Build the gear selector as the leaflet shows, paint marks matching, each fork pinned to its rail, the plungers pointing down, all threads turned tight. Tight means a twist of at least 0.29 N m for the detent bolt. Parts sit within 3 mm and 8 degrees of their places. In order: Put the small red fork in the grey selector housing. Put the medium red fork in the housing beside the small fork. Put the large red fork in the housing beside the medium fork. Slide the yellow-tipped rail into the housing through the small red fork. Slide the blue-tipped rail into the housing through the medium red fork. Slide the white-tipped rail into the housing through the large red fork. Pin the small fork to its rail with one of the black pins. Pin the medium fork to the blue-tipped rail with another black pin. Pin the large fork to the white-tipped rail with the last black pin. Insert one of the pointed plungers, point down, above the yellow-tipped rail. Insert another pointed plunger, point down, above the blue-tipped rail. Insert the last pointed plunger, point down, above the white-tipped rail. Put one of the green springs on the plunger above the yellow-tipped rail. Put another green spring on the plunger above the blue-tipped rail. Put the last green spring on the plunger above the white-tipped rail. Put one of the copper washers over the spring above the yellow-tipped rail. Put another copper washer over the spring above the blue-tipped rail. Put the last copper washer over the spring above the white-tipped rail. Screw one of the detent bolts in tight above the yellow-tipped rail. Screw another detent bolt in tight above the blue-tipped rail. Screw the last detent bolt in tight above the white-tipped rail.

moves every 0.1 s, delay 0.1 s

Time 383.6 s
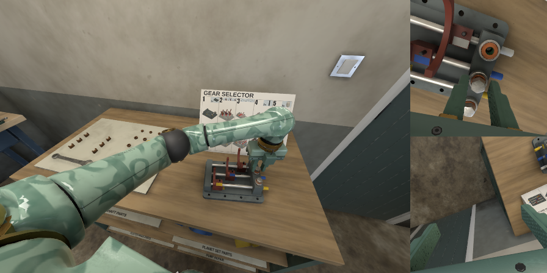C542 R627511301500600500407500537110e607491240 L550607323501600499598499520027e478562316

L499500500500445500500
L499499500500446500500
L500499499500446500500e499493503
L500499500500445500500
L500500499500445500500
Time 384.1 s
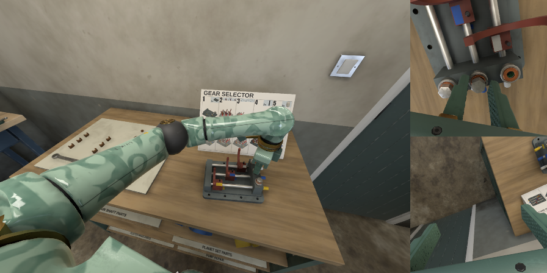C542 R627510301500600500407500537110e607490240 L550607323501600500535500594027e477557318

L499499500500446500500
L499499499499446499500
L500498500499446499500
L500499500500446500500
L500499500500446500500
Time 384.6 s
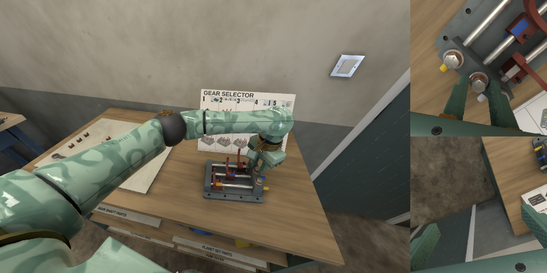C542 R627510301500600500407500537110e607490240 L550607323501600500440501580027e477551319

L500499499499445500500e499492501
L499499499499445500500
L499499500500446500500
L499500500500458500500
L500500500500479500500
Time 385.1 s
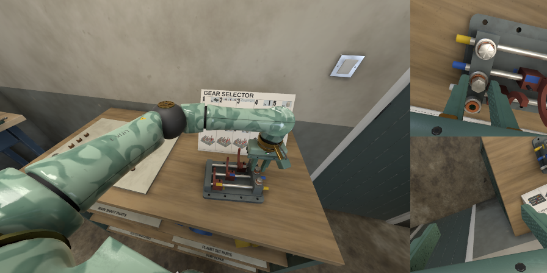C542 R627511301500600500407500537110e607491240 L550607323501600499400501498027e477546320

L500501500
hold
hold
hold
L500499499500500500473
hold
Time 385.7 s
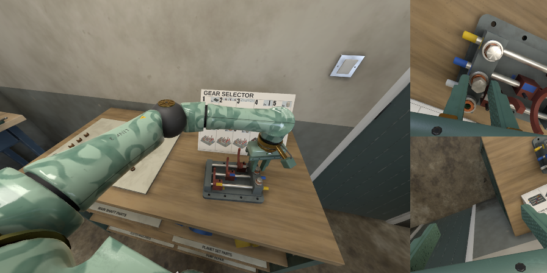C542 R627511301500600500407500537110e607491240 L550607323501600499400501493016e477546320

hold
hold
L500499499500512499500
L500499499500533499500
L500500499500549500500
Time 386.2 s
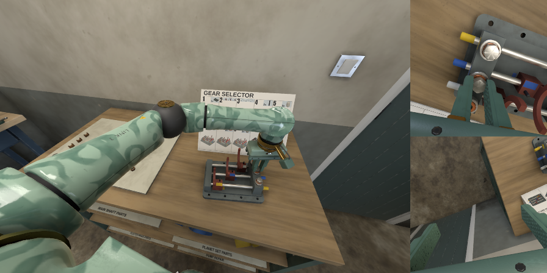C542 R627511301500600500407500537110e607491240 L550607323501600499401501515016e477547320

L500500499500554500500
L499500499500555500500
L499500499500555500500
L499500499500554500500
L499500499501554500500
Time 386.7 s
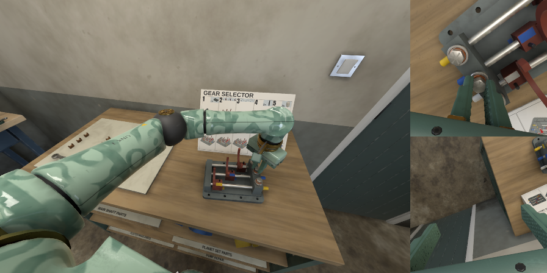C542 R627511301500600500407500537110e607491240 L550607323501600499459501591016e477553319

L499500499501555500500
L499500500500555500500
L499500500500554500500
L499500500501554500500
L499500500501555500500e502513495
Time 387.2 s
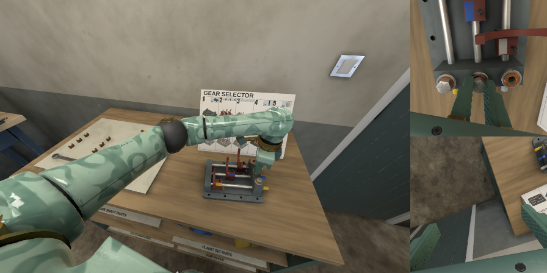C542 R627511301500600500407500537110e607491241 L550607323501600499555500583016e477558318

L499500500500555500500
L499500500500554500500
L499500500501554500500
L500500500501554500500
L500500500501555500500
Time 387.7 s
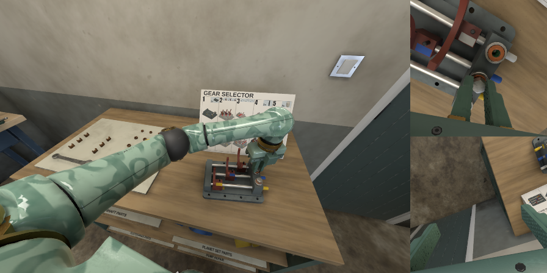C542 R627511301500600500407500537110e607491240 L550607323501600499600499508016e478563315

L500500500500555500500
L500500500500555500500
L500500500500554499500
L500500500500554499500e503511494
L500500500501554500500
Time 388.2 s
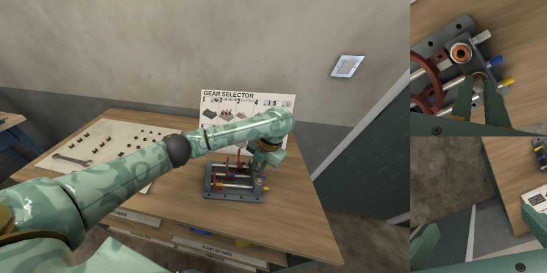C542 R628511301500600500407500537110e607491240 L550607323501600499560499420016e479567313

L500499499501555500500
L501499499500555500500
L501499499500555500500
L501499499500542499500
L501499499500521499500
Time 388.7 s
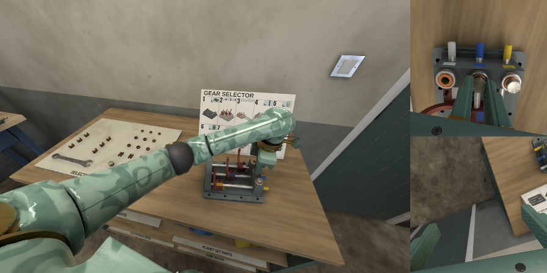C542 R627511301500600500407500537110e607491240 L550607323501600499466500406016e481571310

hold
hold
L501499499500500500511
hold
L500500499
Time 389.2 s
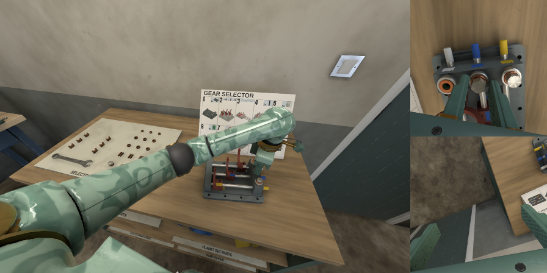C542 R627511301500600500407500537110e607491240 L550607323501600499456500410027e482571310

hold
L499500500500496499500
L500499500500477499500e499500501
L500499499500457500500
L499499499500447500500
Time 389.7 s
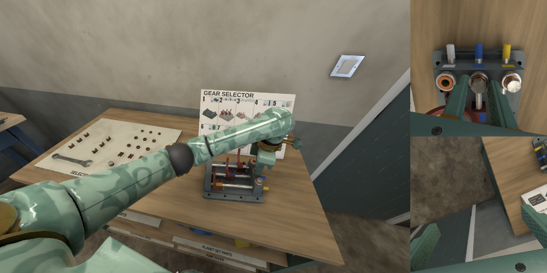C542 R627511301500600500407500537110e607491240 L550607323501600499487500401027e481571310

L499499500500446500500
L499500500500446500500e498494504
L500499500500446500500
L500499500499445500500
L500499500499445499500
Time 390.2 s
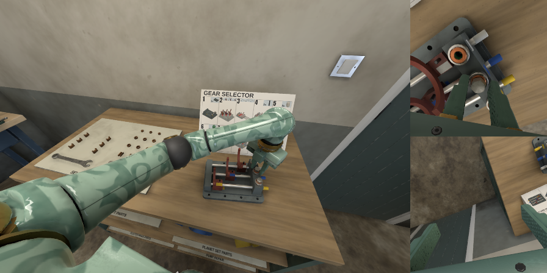C542 R627511301500600500407500537110e607491240 L550607323501600499577499436027e479567313

L499500500500445500500
L499500499500446500500
L500499499500446500500e498494503
L500499500500446500500
L499499500500446500500
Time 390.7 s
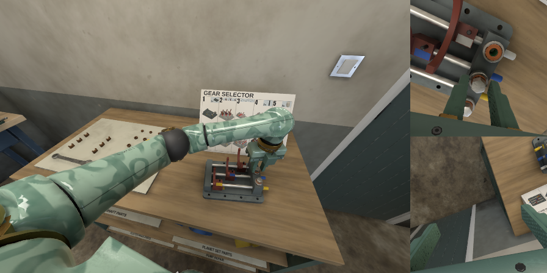C542 R628511301500600500407500537110e607491240 L550607323501600500595499530027e478562316

L499499500500445500500
L500499500499445500500
L500499499499446500500
L499499500500446500500
L499499499500445500500e498493503
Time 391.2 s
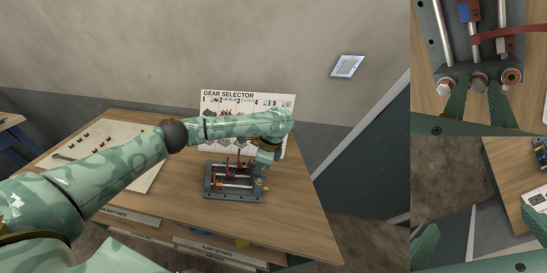C542 R627511301500600500407500537110e607491240 L550607323501600499526500597027e477556318

L500499499500445500500
L500499500500446500500
L500499500500446499500
L499500500500445499500
L499499500499446500500
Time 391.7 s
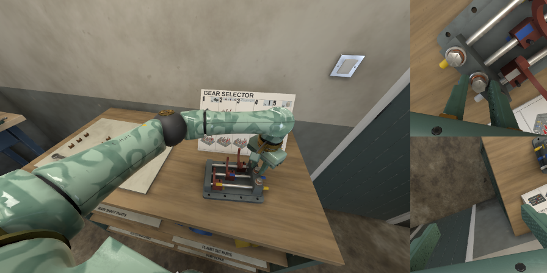C542 R627510301500600500407500537110e607490240 L550607323501600500432501573027e477551319

L500499500499446500500
L500499499500446500500
L500499499500449500500
L499500499500467499500
L499501500
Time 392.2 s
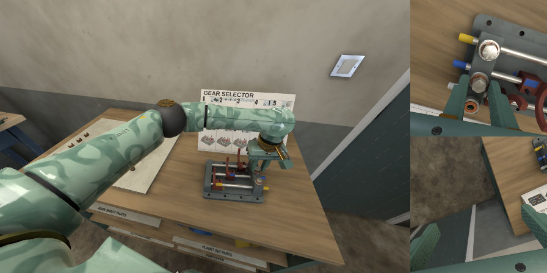C542 R627510301500600500407500537110e607490240 L550607323501600500400501494027e477545320

hold
hold
hold
L500499499500500500473
hold
hold
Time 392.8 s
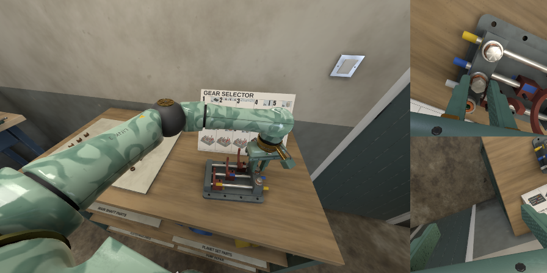C542 R627510301500600500407500537110e607490240 L550607323501600500400501493016e477545320

hold
L500499500500512500500
L500500499500533500500
L500500499500549500500e500514498
L499500499500554500500
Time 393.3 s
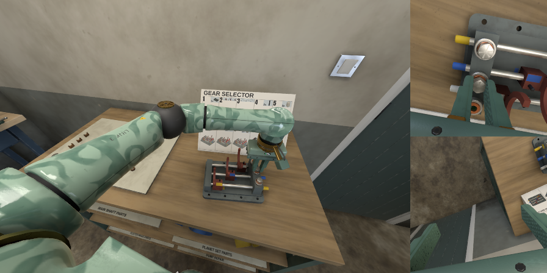C542 R627510301500600500407500537110e607490240 L550608323502600499406502534016e477548320

L499500499500554500500
L499500499500554500500
L499500499501555500500
L499500499501555500500
L499500500501555500500
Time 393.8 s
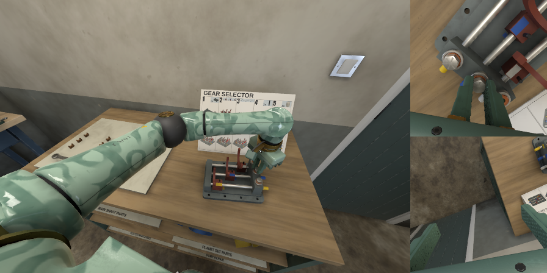C542 R627511301500600500407500537110e607491240 L550608323502600499478501598016e476555319

L499500500500554501500
L499500500501554501500
L499500500501554500500
L499500500501554500500
L499500500501554500500e502512495
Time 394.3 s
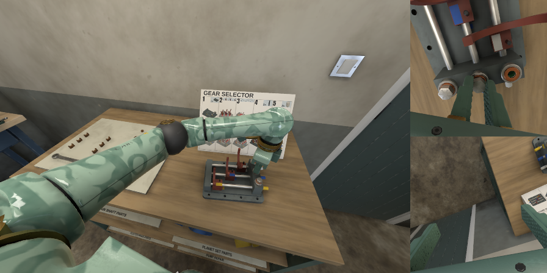C542 R627511301500600500407500537110e607491240 L550608323501600499570500571016e477559317

L499500500501555500500
L500500500501555500500
L500500500501554500500
L500500500500554500500
L500500500500554500500
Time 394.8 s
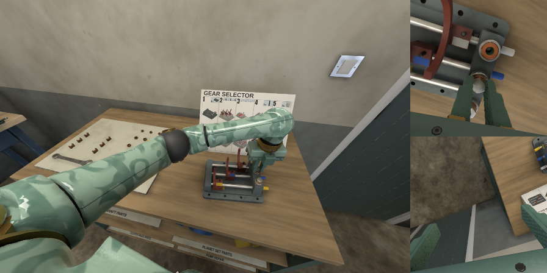C542 R628511301500600500407500537110e607491241 L550608323501600499598499479016e479565315

L500500500500555500500
L500500500500555500500e503511494
L500500500500554499500
L500500500500554499500
L500499499500554499500
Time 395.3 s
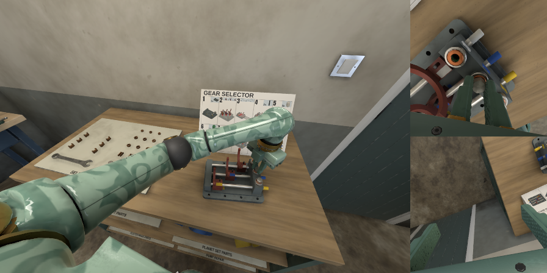C542 R627510301500600500407500537110e607490241 L550607323501600499534499406016e480569312

L501499499501554500500
L501499499500555500500
L501499499500543499500
L500499499500521499500
hold
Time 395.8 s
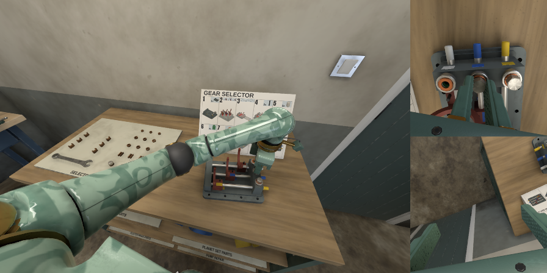C542 R627510301500600500407500537110e607490240 L550607323501600499458500409016e481572310

hold
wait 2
L501499499500500500511
hold
hold
L499500500
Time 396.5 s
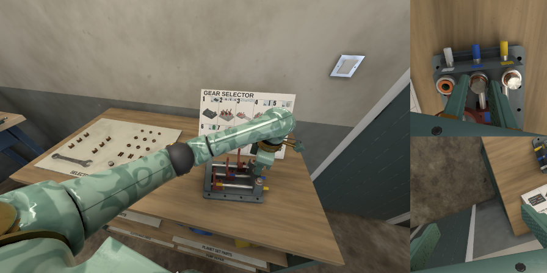C542 R627510301500600500407500537110e607490240 L550607323501600499458500409027e481571310

L499500500500496499500
L499500500500478500500e499500500
L500500499500458500500
L500499499500447500500
L499499500500445500500
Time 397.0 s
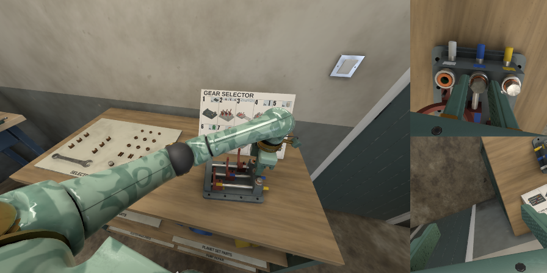C542 R627511301500600500407500537110e607491240 L550608323501600499498499400027e480570311

L499499500500445500500
L500499500500446499500e497494504
L500499500500446499500
L499499500499445500500
L499499500499445500500
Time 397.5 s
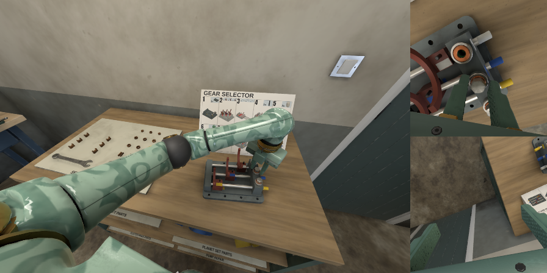C542 R628511301500600500407500537110e607491240 L550608323502600500583499445027e479566314

L500500499500445500500
L500499499500446500500e499494504
L499499499500446500500
L499499500500445500500
L500499500500445500500
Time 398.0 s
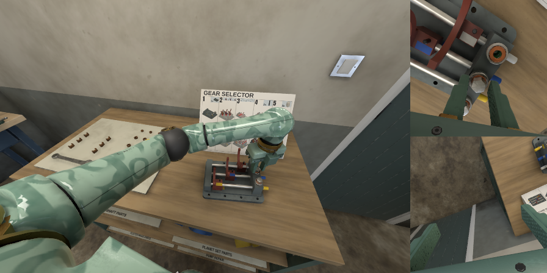C542 R628510301500600500407500537110e607490240 L550607323501600500595499531027e478562316

L500499500499446500500
L500500499499446500500
L499500500500445500500
L499499500500445500500e498493502
L500499500500446499500
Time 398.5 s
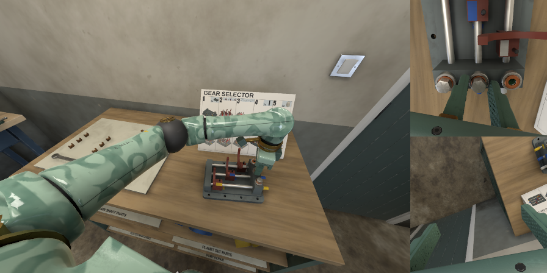C542 R627510301500600500407500537110e607490240 L550608323501600500514500599027e477556318

L500499499500446499500
L500499500499446500500
L499499500499445500500
L500499500500445500500
L499499500500446500500
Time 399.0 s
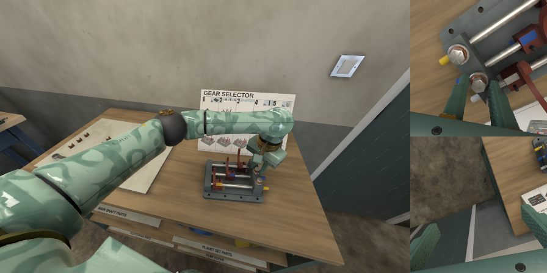C542 R627511301500600500407500537110e607491240 L550608323501600499424501565027e477550319

L500499499499446500500
L500499500500449500500
L500500499500468500500
L499501499500488499500
hold
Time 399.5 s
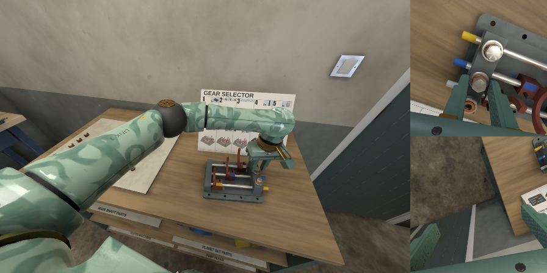C542 R627511301500600500407500537110e607491240 L550608323501600499400501492027e477546320

hold
hold
L500499500500500500473
hold
hold
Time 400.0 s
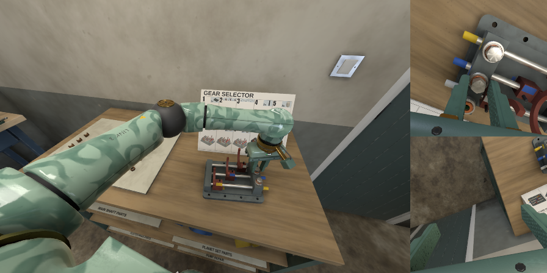C542 R627511301500600500407500537110e607491240 L550608323501600499400501491016e477546320

hold
L500499499500504500500
L500499499500522500500
L500499499500541500500
L500499499500551500500
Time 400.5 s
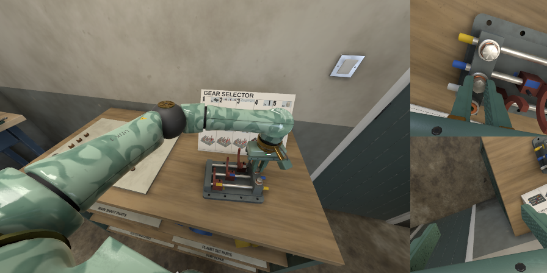C542 R627511301500600500407500537110e607491240 L550608323501600499402502522016e477548320

L499499499501553500500
L499499499501553500500
L499499499500553500500e501514497
L499499499500553500500
L499499499500552500500
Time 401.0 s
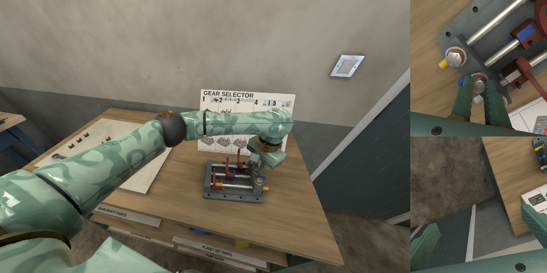C542 R627511301500600500407500537110e607491240 L550608323502600499455501589016e476553319

L499499499500552500500
L499499500501553500500
L499499500501553500500
L499499500501553500500
L499499500501553500500
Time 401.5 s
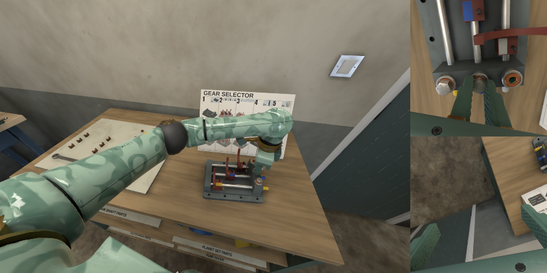C542 R627511301500600500407500537110e607491240 L550608323501600499557500582016e477559317

L499499500501553500500
L499499500501553500500
L499499500501552500500
L500499500501552500500
L500499500501552500500
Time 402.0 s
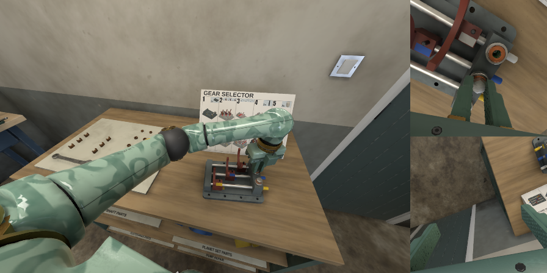C542 R628511301500600500407500537110e607491240 L550608323501600499600499509016e478563316

L500499500501553500500e502511494
L500499500500553499500
L500499500500553499500
L500499500500551499500
L500499500501542500500
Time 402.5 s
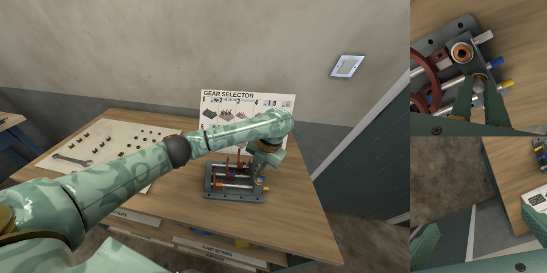C542 R628511301500600500407500537110e607491240 L550608323501600499564499423016e479567313

L500499500501533500500
L501499500500528499500
L501499499500527499500
L500499499500528500500
L500499499500527500500
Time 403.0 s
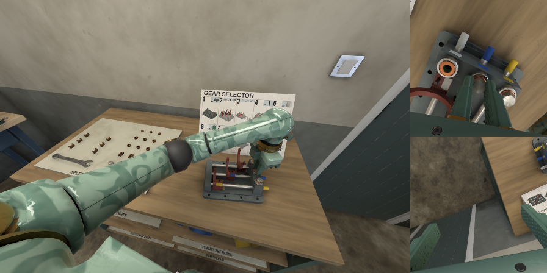C542 R627511301500600500407500537110e607491240 L550608323501600499507499400017e480570311

L500499499500518500500
hold
hold
hold
L500500499500501500512
hold
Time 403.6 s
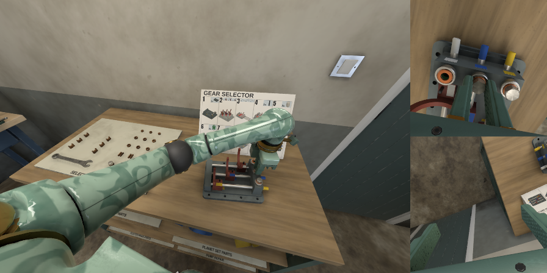C542 R627511301500600500407500537110e607491240 L550608323501600499492499400017e480570311

hold
L499499500
L499492500
L499481500
L489478501500492500504
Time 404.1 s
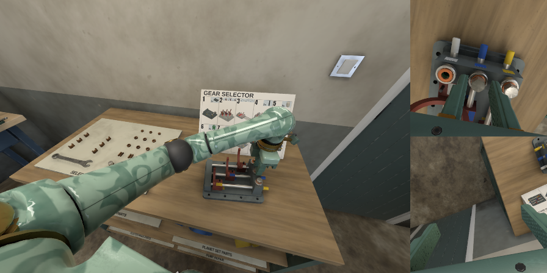C542 R628511301500600500407500537110e607491240 L550605323501600499491499400029e480568312

L472485504500479500500
L456493507500468499500e455496522
L448498507500462500500e447497520
L445500507500460500500
L445500507500459500500
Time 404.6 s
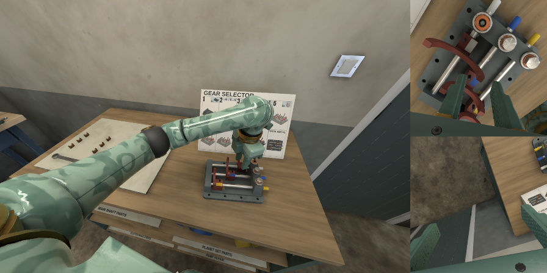C542 R627511301500600500407500537110e607491240 L529601327502600501545500411033e458565322

L445501507499459500500
L445501507499460501500
L445500507499460501500e446490500
L445500507499459500500
L445501507499459500500
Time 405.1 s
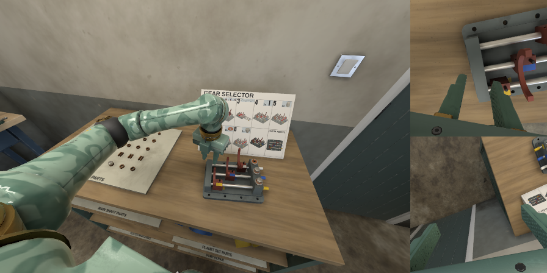C542 R627510301500600500407500537110e607490240 L500601331502600501593499464033e428559323

L445500508499459500500
L445500507499459501500
L445500507500460501500
L445501507500460500500
L445501507499460500500
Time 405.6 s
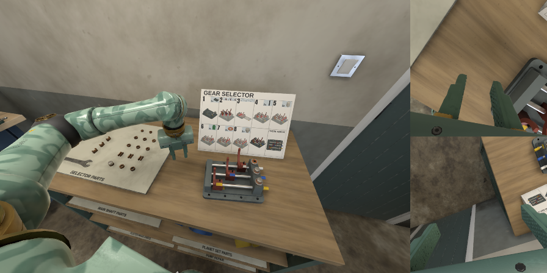C542 R627510301500600500407500537110e607490240 L471601335501600501593499537033e401552314

L446500507499460500500
L446500507500460500500
L447500506500460500500
L446500506500460500500
L446500507499460500500
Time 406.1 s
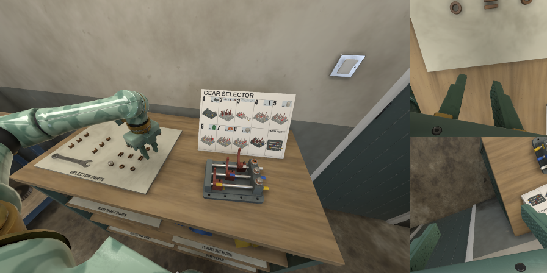C542 R627510301500600500407500537110e607490240 L442601339501600501543499590033e382545298

L446500507499460500500
L447501507500461501500
L446500507500461501500
L447500507500461500500
L447500507500460500500
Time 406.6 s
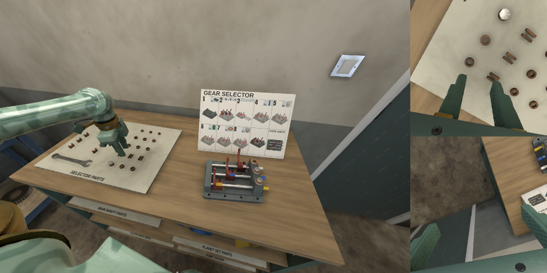C542 R627510301500600500407500537110e607490240 L414602344500600500471500596033e373539284

L450507506500463500500
L456518506500468500500
L469526504500477500500
L485528502501489501500
L496522500501497501500
